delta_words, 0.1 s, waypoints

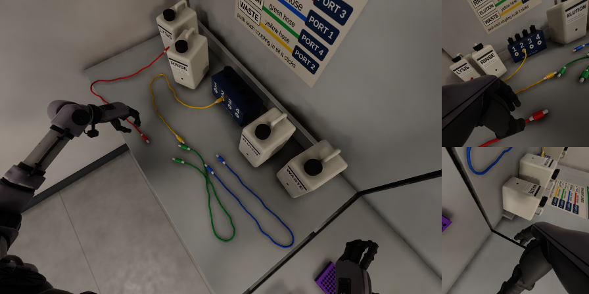R 376 586 -97, 93 33 13, -17 9 98, 96, tips 15 -12 123, 26 105 124, 5 106 125, -16 106 122, -40 102 103. L -341 694 367, 15 99 -6, -69 6 -72, 23, tips 15 -28 124, 22 -66 125, 5 -66 125, -11 -40 66, -27 -37 59. Base. Head 18 68. Camera 1615, 0 93 38, 100 0 0

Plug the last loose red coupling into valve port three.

R right 0 tipaway 0t500500500i500500500r500500500 L right 12 down 9 near 5 cw 3 tipright 1 open 1t500501500i500500500m500500500r500500500l500500500 B499500500 E496500
